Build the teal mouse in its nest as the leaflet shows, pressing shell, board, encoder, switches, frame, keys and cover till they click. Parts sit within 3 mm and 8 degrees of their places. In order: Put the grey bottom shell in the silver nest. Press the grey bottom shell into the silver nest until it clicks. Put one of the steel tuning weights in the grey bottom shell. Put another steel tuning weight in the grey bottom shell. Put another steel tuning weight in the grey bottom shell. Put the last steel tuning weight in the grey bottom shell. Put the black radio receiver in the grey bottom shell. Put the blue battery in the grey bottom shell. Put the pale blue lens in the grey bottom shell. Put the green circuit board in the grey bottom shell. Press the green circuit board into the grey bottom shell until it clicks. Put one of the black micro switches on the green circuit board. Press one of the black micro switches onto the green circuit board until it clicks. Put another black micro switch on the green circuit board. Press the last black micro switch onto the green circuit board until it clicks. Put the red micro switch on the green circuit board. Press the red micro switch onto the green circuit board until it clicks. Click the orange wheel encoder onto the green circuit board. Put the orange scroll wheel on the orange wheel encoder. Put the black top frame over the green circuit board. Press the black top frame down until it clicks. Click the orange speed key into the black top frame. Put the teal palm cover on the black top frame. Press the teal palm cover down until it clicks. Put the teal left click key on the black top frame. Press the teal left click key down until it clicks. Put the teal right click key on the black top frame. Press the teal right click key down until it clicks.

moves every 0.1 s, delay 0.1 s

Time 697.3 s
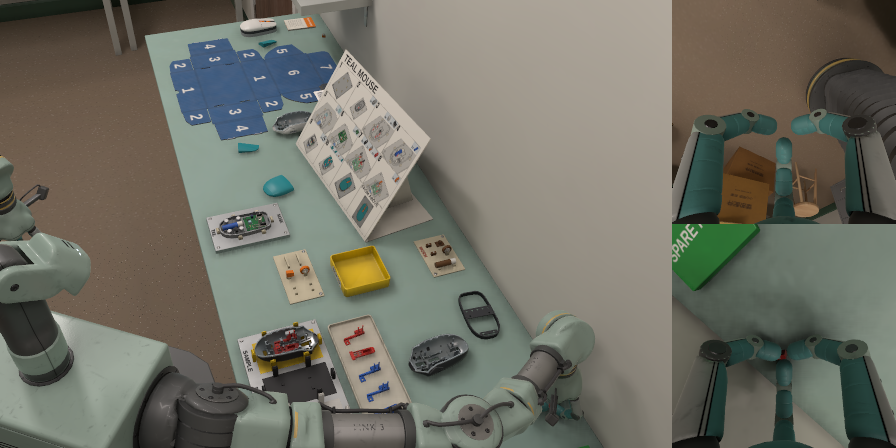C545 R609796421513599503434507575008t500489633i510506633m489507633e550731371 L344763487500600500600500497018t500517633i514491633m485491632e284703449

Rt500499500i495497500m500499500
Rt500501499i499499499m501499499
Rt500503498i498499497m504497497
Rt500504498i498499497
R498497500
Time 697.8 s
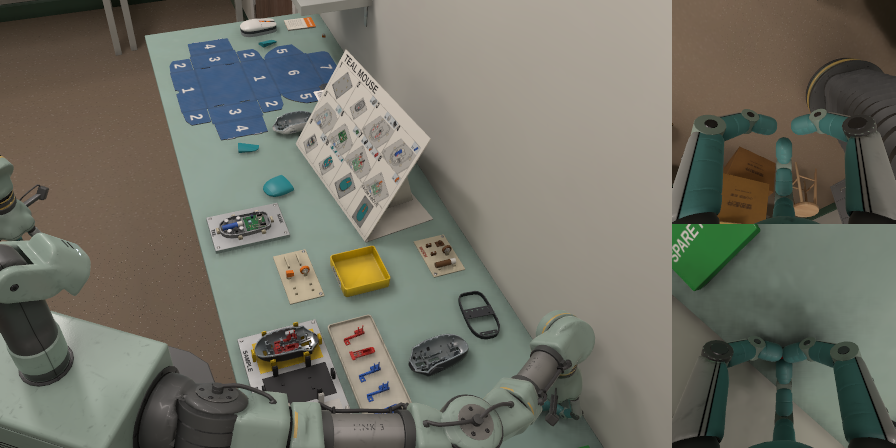C545 R609796421513599503434507575004t500490633i506504632m490506633e550731371 L344763487500600500600500497018t500517633i514491633m485491632e284703449

R498493500
R497486500m504497497
R496476501
R488469505
R477466510i499499499
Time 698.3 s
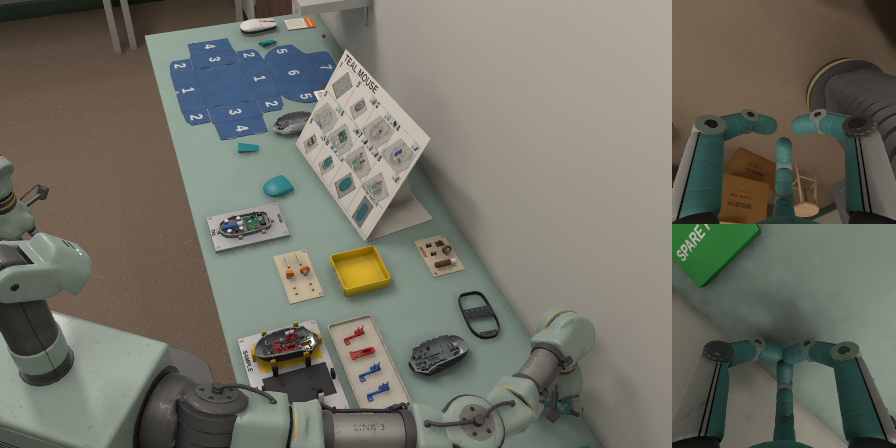C545 R608791422514599503434507575003t500490633i506503631m490507633e550728369 L344763487500600500600500497018t500517633i514491633m485491632e284703449

R462469518t500502498m503497497
R448478525
R436486531i499499500
R429494535
R426497537t500503498
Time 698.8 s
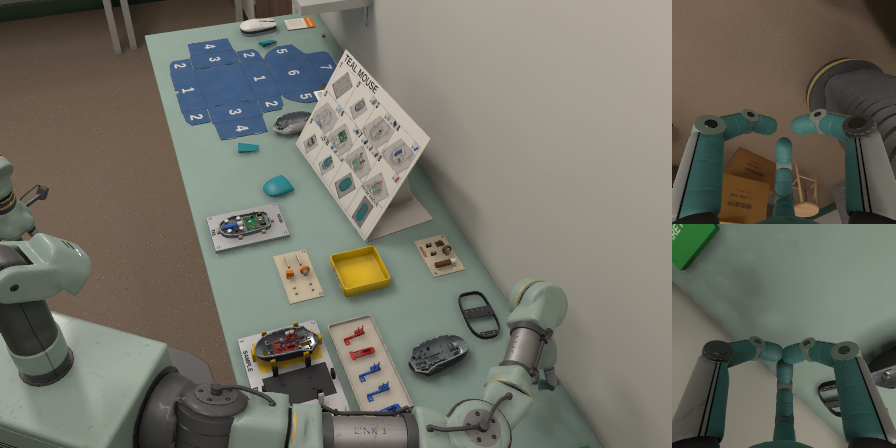C545 R593782429514599503434507575003t500490633i506503631m490507633e551726366 L344763487500600500600500497018t500517633i514491633m485491632e284703449

R425499537i499500499
R425499537
R425499537
R425499537i499499499e492508540
R425499538e491502544
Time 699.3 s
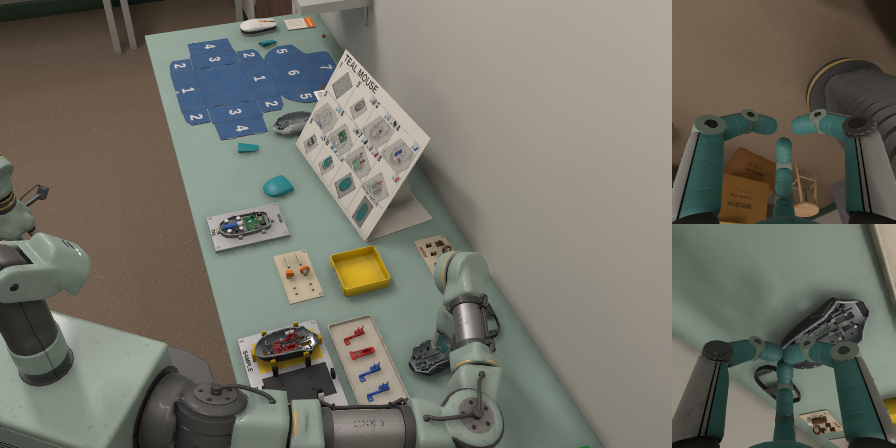C545 R563782445514599503434507575003t500490633i506504631m490507633e550729373 L344763487500600500600500497018t500517633i514491633m485491632e284703449

R425498538500497500500e489497548
R425498537500494500500m503496498e486496551
R425498537500489501500e482499553
R425499537500483501500e479497554
R426499537500478501500e475496556
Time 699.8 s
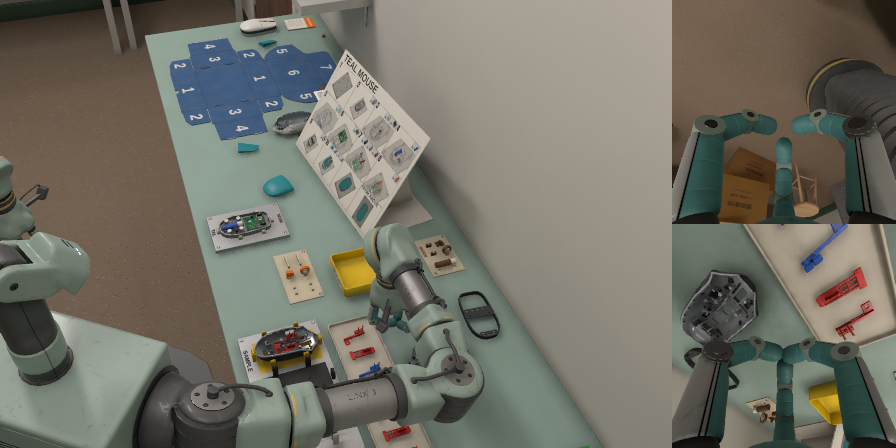C545 R530782463514599504429507570003t500490633i506503631m490507633e544729397 L343763487500600500600500497018t500517633i514491633m485491632e284703449

R426499537500473500500
R426499536500471500500
R426499536500470500500
R426499536500470501500
R426499537500470501500i498499499
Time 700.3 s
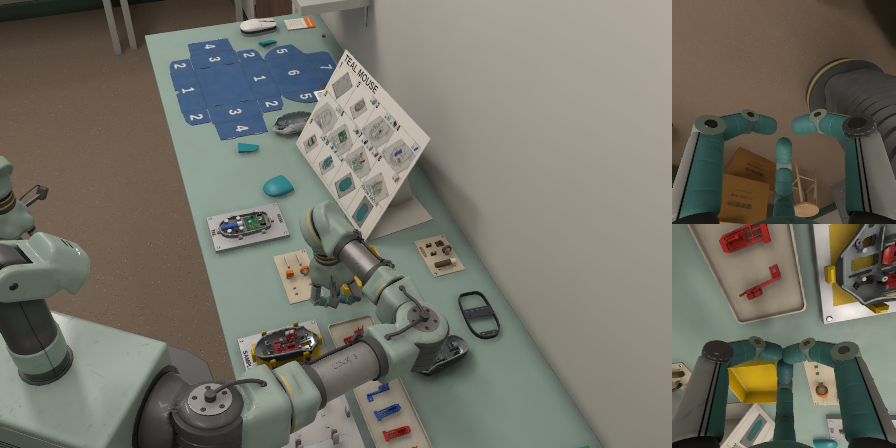C545 R502782478512599507409508542003t500490633i506503631m490507633e534728415 L343763487500600500600500497018t500517633i514491633m485491632e284703449

R426499537500470501500m503495497
R426499537501470500500
R426499536501470500500
R427499536501471500500
R430503534500472501500
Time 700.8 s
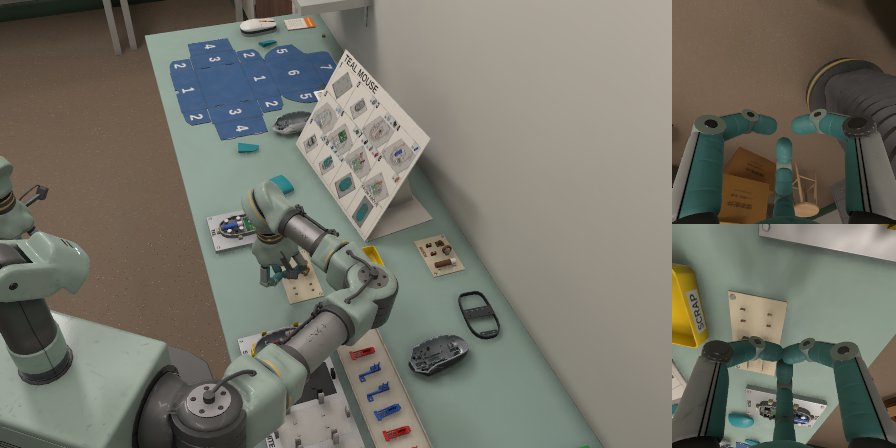C545 R472782494507599511400507500003t500490633i505503632m490506633e515727435 L343763487500600500600500497018t500517633i514491633m485491632e284703449

R437509532500474501500
R448517526501478501500
R462524519501484500500
R476525511501490500500
R488521505
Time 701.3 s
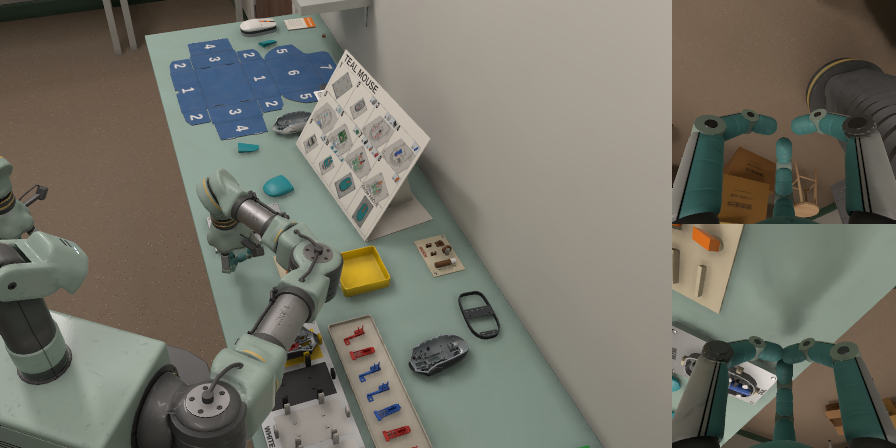C545 R447787507503599512406507466003t500490633i505503632m490506633e493728447 L343763487500600500600500497018t500517633i514491633m485491632e284703449

R495513501
hold
R500502498
hold
hold
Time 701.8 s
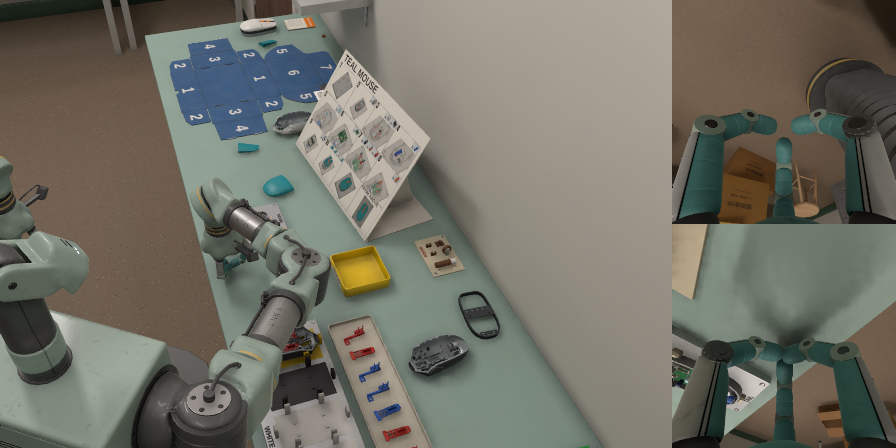C545 R444793508502599513408507462003t500490633i505503632m490506633e489732447 L343763487500600500600500497018t500517633i514491633m485491632e284703449

hold
hold
hold
R502498499
R503498498
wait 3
